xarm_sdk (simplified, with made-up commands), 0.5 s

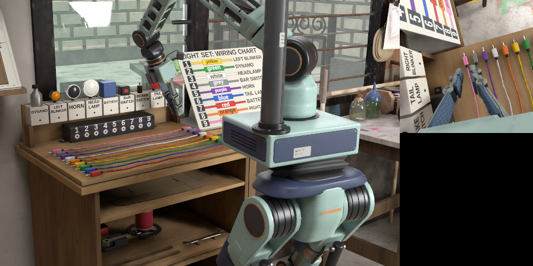R 586 65 99, 7 -41 -91, -99 -17 0, 19. Camera -1146 883 530, 85 -45 -26, -46 -89 1
arm.set_servo_cartesian([586.2, 65.4, 98.6, 180.0, -24.7, -80.3])
arm.set_gripper_position(117)

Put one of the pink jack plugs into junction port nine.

arm.set_servo_cartesian([586.9, 61.9, 92.3, 180.2, -24.5, -80.4])
